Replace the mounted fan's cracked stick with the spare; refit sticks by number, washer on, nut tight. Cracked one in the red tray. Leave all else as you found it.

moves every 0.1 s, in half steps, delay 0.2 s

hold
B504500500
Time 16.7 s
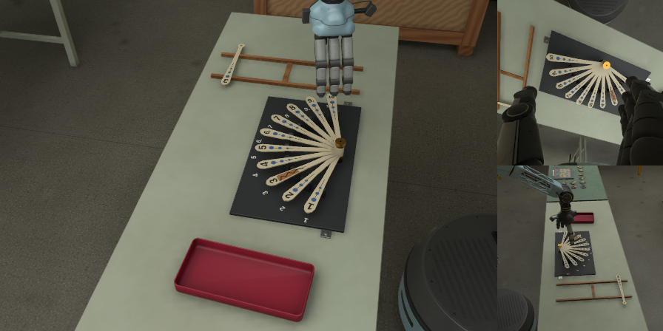C545 R540689526499600500508501400152t500408676i530590678m500590678r470590678e639561522

B511500500
B516500500
B512500500
hold
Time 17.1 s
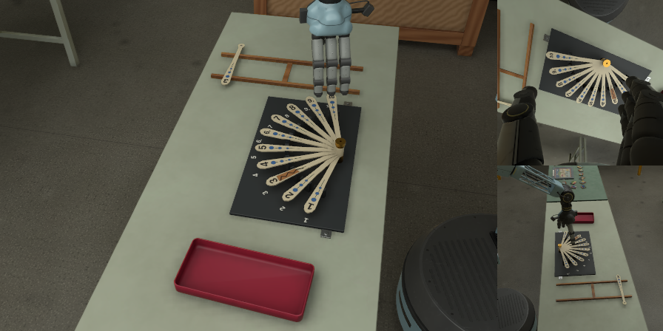C545 R537689526499600500508501400152t500408676i530590678m500590678r470590678e637561522

hold
hold
hold
Ri500501500r500501500
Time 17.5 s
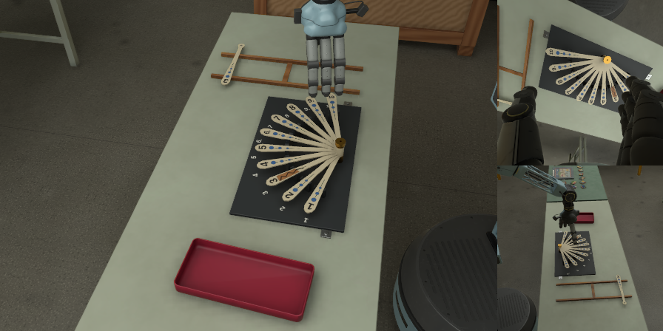C545 R535688526499600500508501400152t500408676i530590678m500590678r470590678e634561522

Ri500508497r500508497
Ri500517491r500517491
Ri500528483r500528483
hold
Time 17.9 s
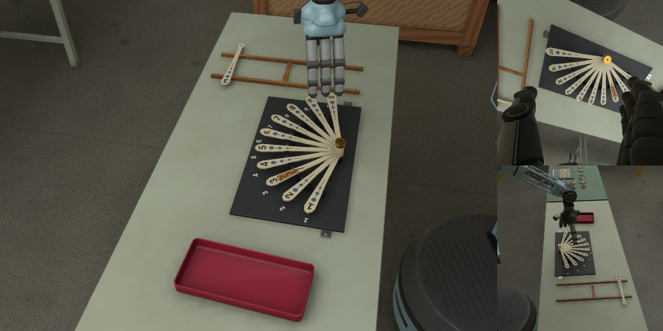C545 R535689526499600500508501400152t500408676i530595677m500590678r470595677e634561522

Ri500515488r500515488
Ri500508493r500508493
hold
hold
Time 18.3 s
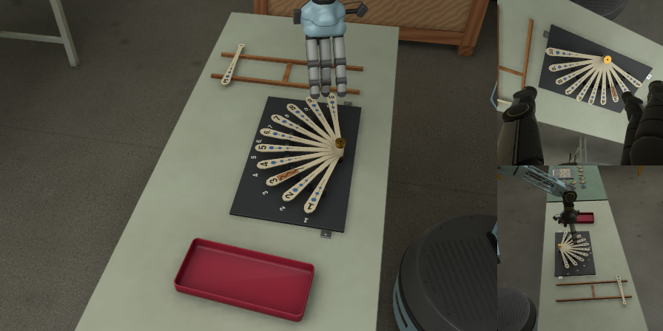C545 R535689526499600500508501400152t500407676i530621660m500590678r470621660e634561522

R502500498500508500500t500503500m500498500
R504500494500518500500t500506500m500494500
R511500488500534500500t500508500m500492500
R517500483500548500500t500510500m500491500
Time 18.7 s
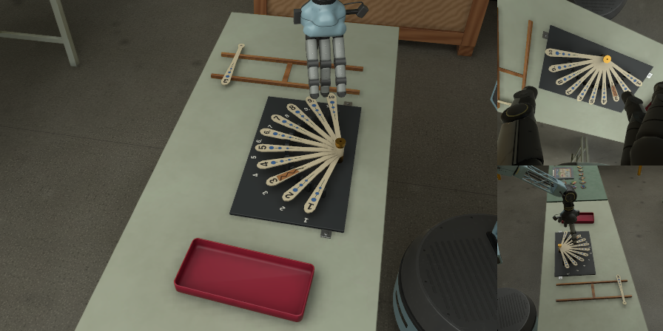C545 R535689525499600500504500400152t500409676i530625657m500588678r470625657e634561522

R521502473500558500500t500510499m500490499
R526506467500560498500t500509499m500490499
R530510463500560498500t500507500m500490500
R532512461500560500500t500506500m500490500
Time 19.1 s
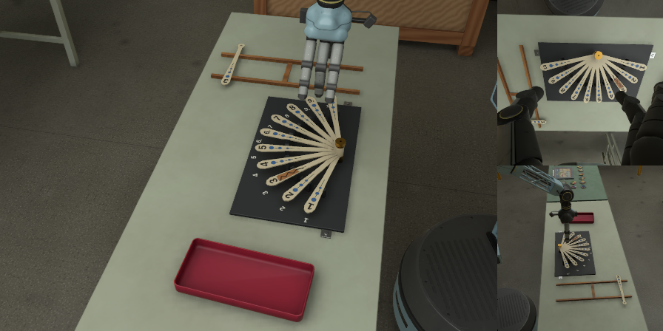C545 R539689521499600500468500405130t500421676i530625657m500575678r470625657e636560518

R534518462500560500500t500506500m500489500
R534522462500560500500t500507500m500489500
R530528463500560500500t500508500m500489500
R528532465500558500500t500508500m500489500
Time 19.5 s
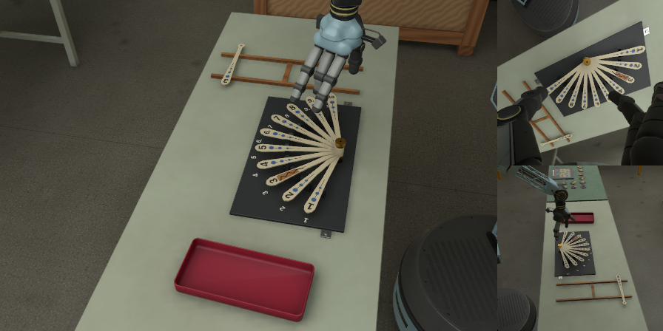C545 R545692513500600501431500428110t500429676i530625657m500562678r470625657e639558513

R523534473498552500500t500509500m500489500
R517534481498544500500t500509499m500489500
R511532488500534500500t500509499m500488500
R506530492500526500500t500509500m500488500
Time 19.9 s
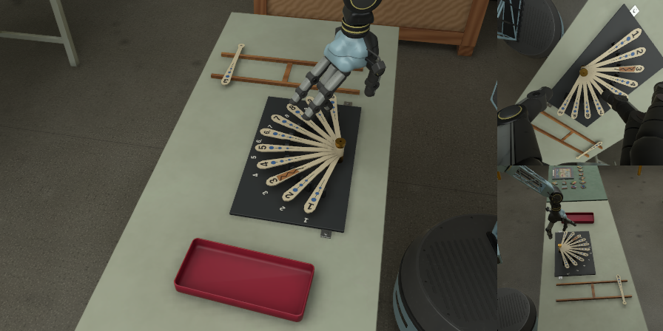C545 R551699507500600500408500461088t500438676i530625657m500549678r470625657e640558509

R504526496500516500500t500509500m500488500
R502522498500510500500t500510500m500495500
R502514498t500511500m500495500
R500508498500502500500t500511500m500496500
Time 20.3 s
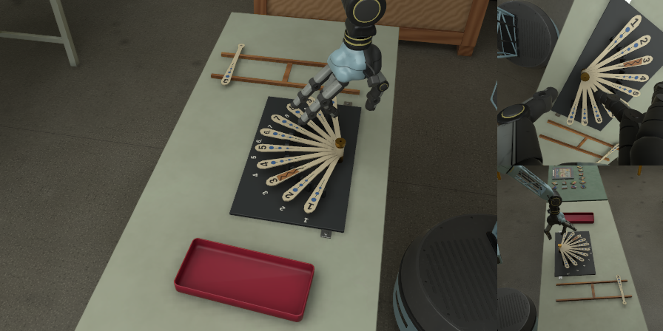C545 R552705505500600500403500478063t500448676i530625657m500535678r470625657e637559508

R500504500t500512500
Rt500508500m500499500
Rt500509498i500497503m500484496r500497503
Rt500501500i500500501m500499500r500500501
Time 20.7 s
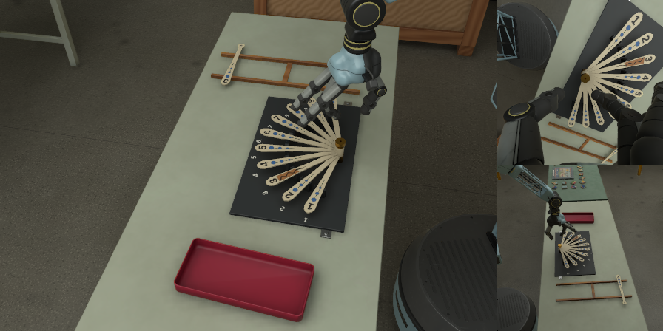C545 R552707505500600500402500480047t500461676i530625657m500531678r470625657e635559508

Rt500502501m500503501
Rt500502501
hold
hold
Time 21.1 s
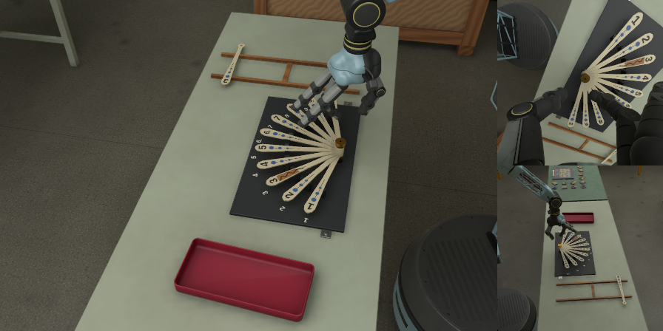C545 R552707505500600500402500479040t500465676i530624658m500528678r470624658e635559509

R500500500500536500500
R500500500500572500500i500501499r500501499
R500500500500588500500
R502500500500588500500
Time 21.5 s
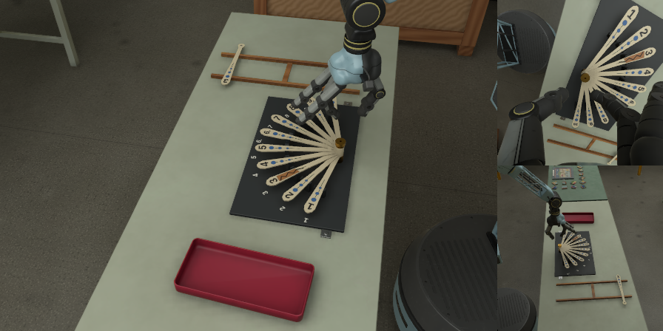C545 R552707505500600500400500496040t500467676i530624658m500530678r470624658e635559508

R502500500500588500500
R500498500502588500500
R500498500502588500500e498500492
R500500500500588500500r500502498
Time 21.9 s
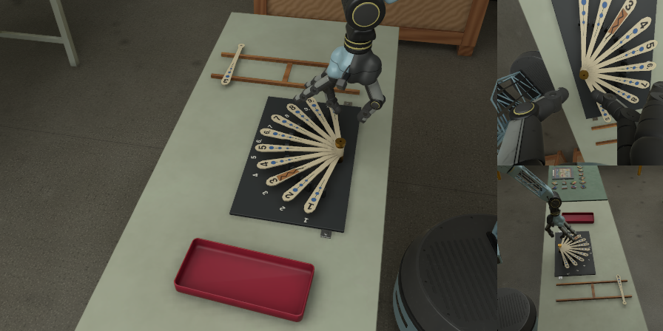C545 R552707505499600500418500558040t500467676i530623658m500530678r470623658e635559505

R500500502500590500500
R500500500500588500500
R500500498502588500500
R500500500502588500500
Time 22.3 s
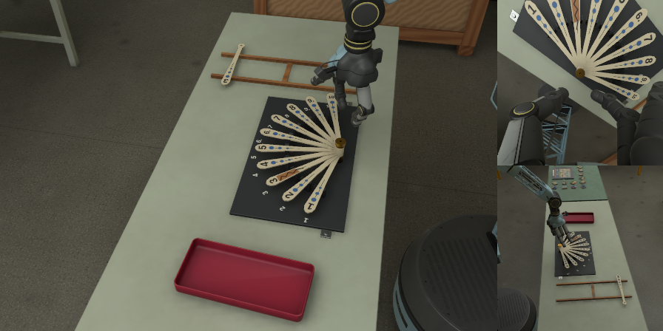C545 R552707505500600500470500595040t500467676i530623658m500530678r470623659e635559503

R500500500500588500500
R500500500500588500500
R500500500500588500500
R500500500502586500500
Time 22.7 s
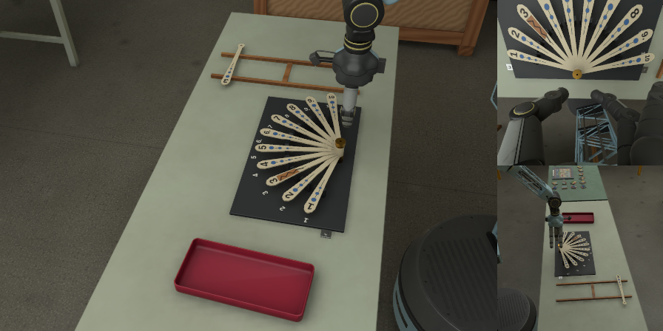C545 R552707505500600500534500594040t500467676i530623658m500530678r470623659e635559499

R498500500502562500500
R498502500500536500500
R496506500500526500500
R496510500500530500500
